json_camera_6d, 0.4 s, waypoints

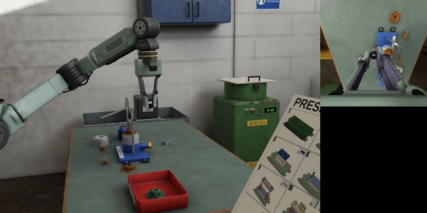R -35 -14 1093, 4 98 18, -97 8 -23, 16. Base. Camera 370, -3 -98 -18
{"arm": {"position": [-0.035, -0.014, 1.093], "rotation": [0.238, 0.170, -0.956, -0.971, 0.080, -0.227], "gripper": 0.016}, "base": [0.000, 0.000, 0.000]}

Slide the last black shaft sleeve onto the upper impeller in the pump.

{"arm": {"position": [-0.104, 0.003, 1.115], "rotation": [0.239, 0.171, -0.956, -0.971, 0.073, -0.229], "gripper": 0.000}, "base": [0.000, 0.000, 0.000]}
